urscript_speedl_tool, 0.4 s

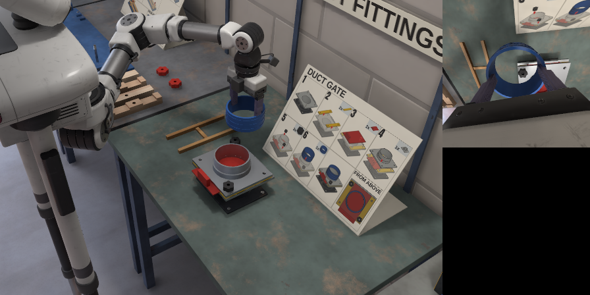R 75 843 1167, 1 100 0, 66 0 -75, 87. Base. Camera 1030, 0 65 76, 100 -1 0

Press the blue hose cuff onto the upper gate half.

speedl(in_tool([-0.221, 0.134, -0.008, 0.00, 0.00, 0.00]), a=5)
rq_move(30)
set_base([0.000, 0.000, 0.000])
